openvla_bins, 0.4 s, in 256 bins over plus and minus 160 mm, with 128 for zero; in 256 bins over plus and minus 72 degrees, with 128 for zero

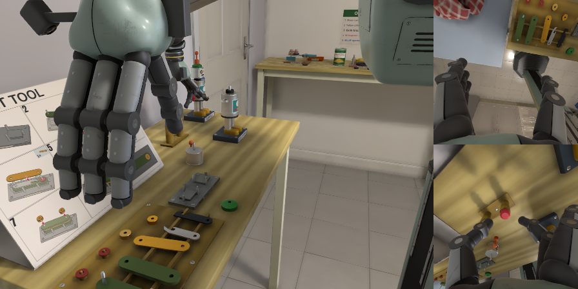R -129 -131 1091, 3 92 40, 79 -26 55, 45, tips 0 -33 145, 23 100 131, 0 31 147, -23 101 131. L -72 1 313, 2 92 39, 30 -38 88, 126, tips 0 76 145, 23 -74 147, 0 -74 147, -23 -74 147. Base. Camera 1269, -1 -92 -39

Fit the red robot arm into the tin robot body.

127 143 134 127 128 128 71 128 132 128 128 128 128 128 124 128 128 128 128 128 128 128 128 128 128 255 128 128 128 128 128 128 128 128 128 128 128 128 128 128 128
